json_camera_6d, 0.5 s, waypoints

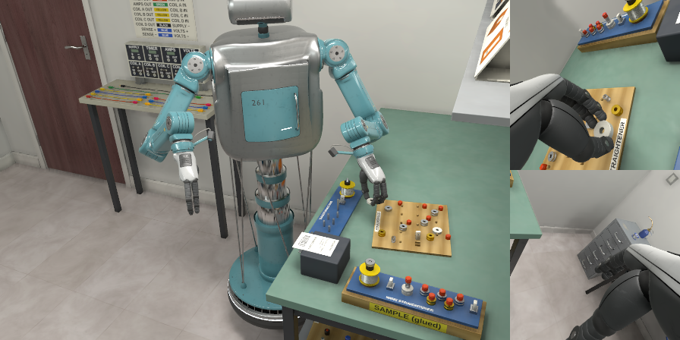R -175 82 1412, 7 87 49, 12 49 -87, 96, tips 15 -12 123, 21 106 124, 4 106 125. L 364 89 1523, 8 87 49, -51 -39 77, 22, tips 15 -27 124, 24 -64 125, 7 -65 125. Base. Camera 1778, -7 -87 -49
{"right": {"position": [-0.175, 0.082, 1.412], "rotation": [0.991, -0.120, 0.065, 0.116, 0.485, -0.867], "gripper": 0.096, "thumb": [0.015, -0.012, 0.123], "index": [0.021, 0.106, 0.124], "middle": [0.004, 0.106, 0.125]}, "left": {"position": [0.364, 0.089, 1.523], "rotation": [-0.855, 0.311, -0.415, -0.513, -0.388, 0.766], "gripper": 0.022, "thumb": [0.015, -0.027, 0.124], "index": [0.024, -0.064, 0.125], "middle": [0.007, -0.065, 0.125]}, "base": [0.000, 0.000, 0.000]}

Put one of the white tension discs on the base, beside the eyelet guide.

{"right": {"position": [-0.175, 0.083, 1.412], "rotation": [0.991, -0.120, 0.065, 0.116, 0.485, -0.867], "gripper": 0.096, "thumb": [0.015, -0.012, 0.123], "index": [0.021, 0.106, 0.124], "middle": [0.004, 0.106, 0.125]}, "left": {"position": [0.280, 0.059, 1.588], "rotation": [-0.874, 0.294, -0.386, -0.480, -0.406, 0.778], "gripper": 0.007, "thumb": [0.016, -0.033, 0.123], "index": [0.023, -0.062, 0.125], "middle": [0.006, -0.063, 0.124]}, "base": [0.000, 0.000, 0.000]}
